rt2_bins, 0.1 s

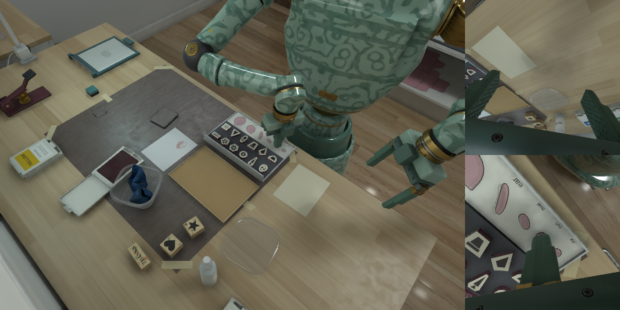R 343 -81 22, 1 0 -100, -73 69 -1, 0. L 467 196 177, 21 -36 -91, 86 50 0, 100. Base. Camera 951 60 753, -54 -26 -80, -46 89 2

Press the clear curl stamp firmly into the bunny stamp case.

0 128 127 126 128 128 128 255 128 128 128 128 128 128 23 128 128 128
